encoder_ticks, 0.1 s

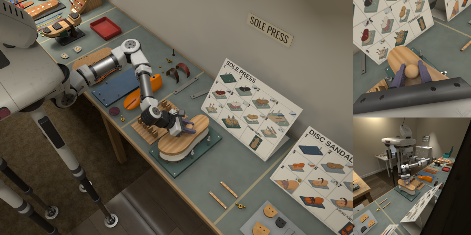R joints -2 95 93 123 -42 -87 85, 598 -433 976, 67 -38 -64, -49 -87 0, 31. Torso joints 640. Base. Camera 72 -943 2043, 39 45 -80, 75 -66 -1
2025,3133,3110,3446,1567,1055,3017,31,640,0,0,2048

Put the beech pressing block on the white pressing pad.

2024,3128,3116,3445,1574,1058,3015,0,640,0,0,2048
